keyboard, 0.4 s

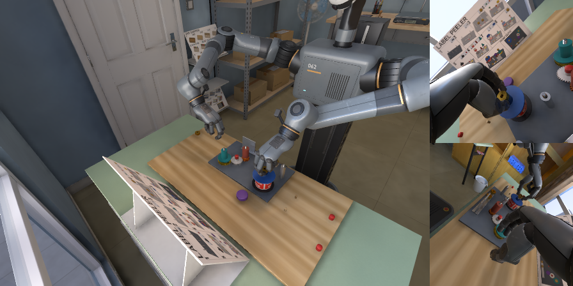R -41 546 729, 0 100 -1, 72 -1 -70, 42, tips 17 16 124, 26 74 125, 6 75 125, -13 40 67. L 140 551 515, -4 100 -2, 84 5 55, 17, tips 17 -30 123, 25 -65 124, 6 -63 124, -14 -43 56. Base. Camera 662, -4 64 77, 100 6 0

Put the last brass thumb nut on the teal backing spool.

R> a24 f14 w37 q2 x6 thumb 0 4 0 index 0 -2 0 middle 0 -2 0 L> x15
